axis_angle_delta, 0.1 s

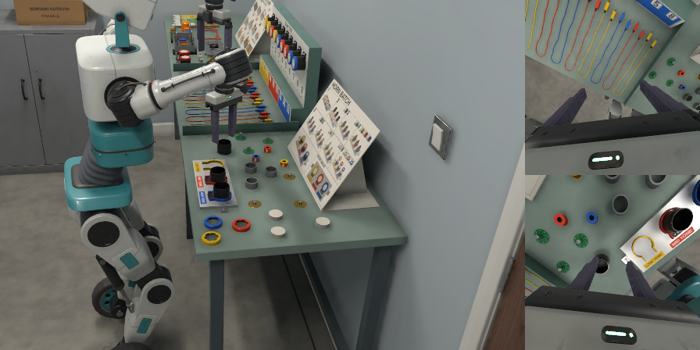R 381 -22 84, -1 -1 -100, -87 -49 1, 66. L 434 314 271, -1 0 -100, 50 -87 0, 128. Base. Camera -80 -1683 937, 30 81 -50, 95 -32 5

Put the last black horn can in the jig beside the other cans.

right position: 1.0 2.7 -0.4; rotation: 0.03 -0.05 -1.00 8.5
left position: 0.0 0.0 0.0; rotation: -0.99 0.15 -0.05 0.1
